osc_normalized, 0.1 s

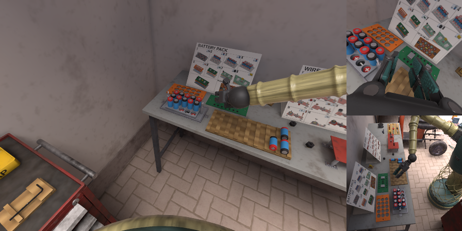R 853 -83 159, 79 19 -59, 22 -98 -2, 36. Base. Camera 131 16 667, 71 16 -69, 21 -98 0

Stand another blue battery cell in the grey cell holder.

[-0.008, -0.180, -0.005, -0.022, 0.117, -0.048, 0.36, 0.000, 0.000, 0.000]
